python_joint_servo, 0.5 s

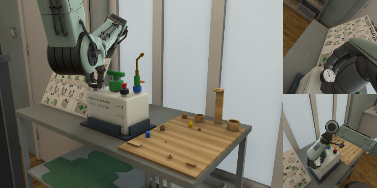R joints -82 11 97 30 -85 -51, 36 523 180, 0 2 -100, -73 68 1, 28, tips 19 32 148, 31 79 150, 8 78 149, -13 52 67. Torso joints 812. Base. Camera 301 -458 385, -7 97 -24, 100 7 -1
arm.servo_j([-1.438, 0.198, 1.696, 0.520, -1.478, -0.892])
arm.gripper.move(0.028)
arm.move_thumb(0.019, 0.032, 0.148)
arm.move_index(0.031, 0.079, 0.150)
arm.move_middle(0.008, 0.078, 0.149)
arm.move_ring(-0.013, 0.052, 0.067)
torso.move(0.812)
base.move(0.000, 0.000, 0.000)

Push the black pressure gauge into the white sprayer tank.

arm.servo_j([-1.438, 0.199, 1.708, 0.517, -1.489, -0.887])
arm.gripper.move(0.015)
arm.move_thumb(0.020, 0.038, 0.148)
arm.move_index(0.030, 0.077, 0.149)
arm.move_middle(0.008, 0.076, 0.149)
